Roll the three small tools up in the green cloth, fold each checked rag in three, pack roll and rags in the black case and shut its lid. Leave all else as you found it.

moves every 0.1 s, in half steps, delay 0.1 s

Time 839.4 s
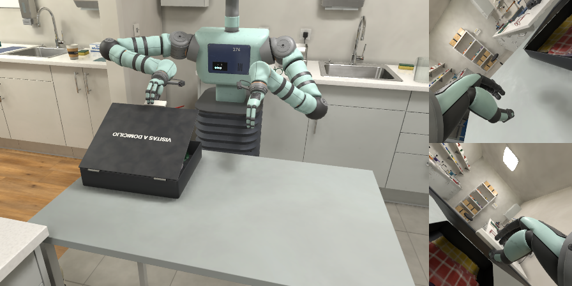C526 R443594533487576436484435426022t513522604i518556606m504556605e386562611 L530606517496598483521517596033t513483605i518438605m504438605e600605560

R505528518494500502500
R503520514t500502500
R503514510498500502500
R504506506
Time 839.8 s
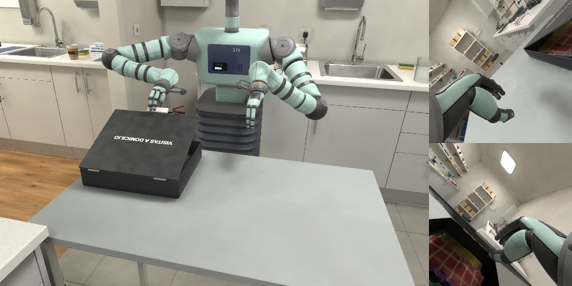C526 R443600536486573434485432428021t513522604i518556606m504556605e386570613 L530606517496598483521517596033t513483605i518438605m504438605e600605560

hold
hold
R502502502t501499500i500502500m500502500
R502506504498500500500t501497500i500503500m500504500
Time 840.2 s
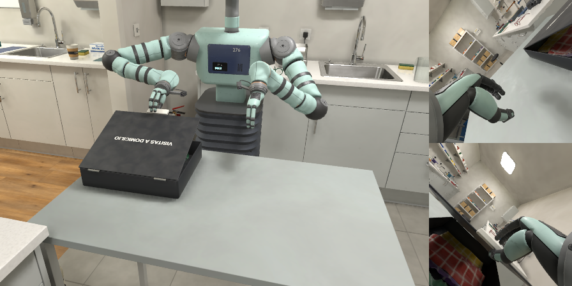C526 R443601536486573433485432428021t513523605i518556606m504556605e386571613 L530606517496598483521517596033t513483605i518438605m504438605e600605560

R502512506m500503500
R504516506498500500500t500498500
R504522508496500500500
R503526510496500502500
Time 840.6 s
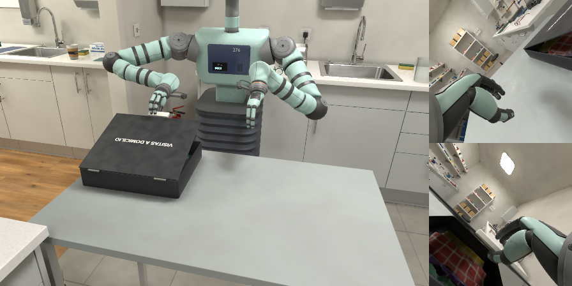C526 R443605537486572432485431430029t513518605i518559606m504559605e387574614 L530606517496598483521517596033t513483605i518438605m504438605e600605560

R503528510496500502500
R504528508
R502530508498500500500e506516500
R502530508496500502500t500502500e506516500
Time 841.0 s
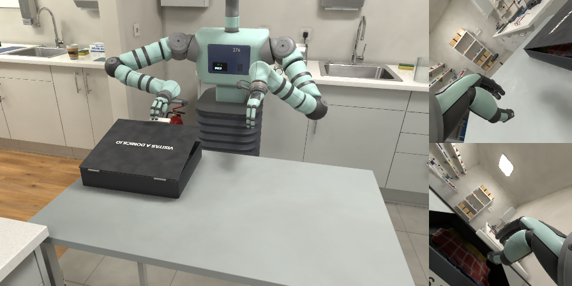C526 R444612539485570430485429431029t513518605i518559606m504559605e388579615 L530606517496598483521517596033t513483605i518438605m504438605e600605560

R502530506496500502500
R502528504496500500500t500503499
R502530504
R502530504498500502500
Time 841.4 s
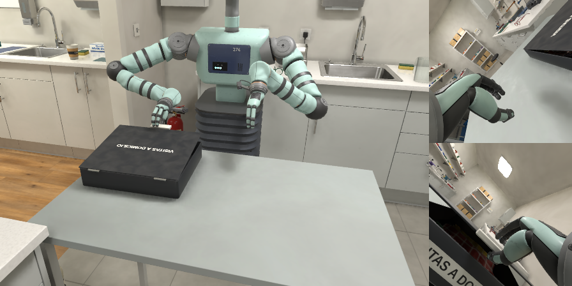C526 R444619539485568428486426434029t513518605i518559606m504559605e389584616 L530606517496598483521517596033t513483605i518438605m504438605e600605560

R502524504
R502518502t499502500
R502514502t500500501
R502510504t500499501e502502494
